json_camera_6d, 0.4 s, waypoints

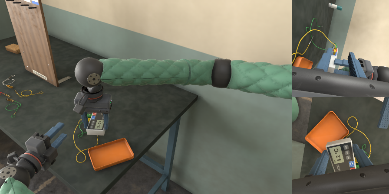R -173 97 796, -4 81 58, -100 -6 1, 60. L -285 117 770, 34 -53 78, 2 -82 -57, 40. Camera 679, 4 -81 -58
{"right": {"position": [-0.173, 0.097, 0.796], "rotation": [-0.044, 0.577, -0.816, -0.998, -0.059, 0.012], "gripper": 0.060}, "left": {"position": [-0.285, 0.117, 0.770], "rotation": [-0.939, -0.211, 0.273, 0.019, -0.822, -0.569], "gripper": 0.040}}

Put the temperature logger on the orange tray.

{"right": {"position": [-0.162, 0.120, 0.787], "rotation": [-0.563, 0.465, -0.683, -0.825, -0.356, 0.439], "gripper": 0.050}, "left": {"position": [-0.285, 0.117, 0.769], "rotation": [-0.938, -0.212, 0.274, 0.019, -0.821, -0.570], "gripper": 0.040}}
